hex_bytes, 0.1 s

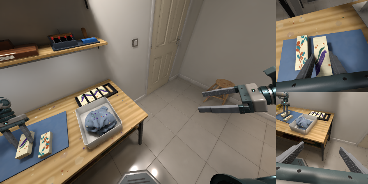R 311 327 289, -67 62 40, 59 12 80, 128. L -686 608 196, 30 83 -47, -84 0 -54, 49. Base. Camera 676, 0 68 73, 100 0 0

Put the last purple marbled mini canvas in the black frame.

80080080080080080000078070B75B88B7FC735B53800800800
